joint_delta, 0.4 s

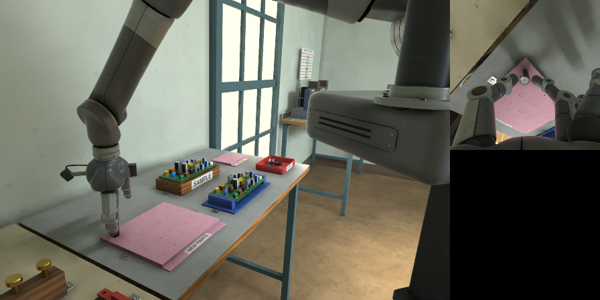R joints -64 66 -8 78 -3 41 45, 404 542 43, 5 0 -100, 100 -2 5, 26, tips 0 -26 176, 30 125 157, 0 24 178, -30 123 159. Torso joints 917. Base. Camera -321 455 419, 93 -26 -26, -27 -96 1

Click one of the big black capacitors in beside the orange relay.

R500500500500500500500477t500507500i500500500m500492500r500502498 B500500500
